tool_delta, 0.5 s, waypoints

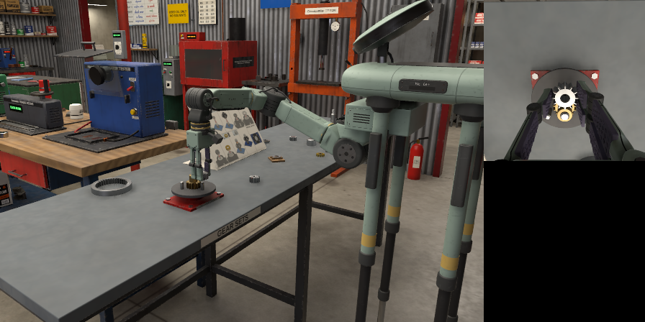R -133 431 1299, 0 100 1, -60 1 -80, 38. Base. Camera 1379, 0 29 96, 100 0 0

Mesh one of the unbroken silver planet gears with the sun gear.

R499500507500500500491 B500500500
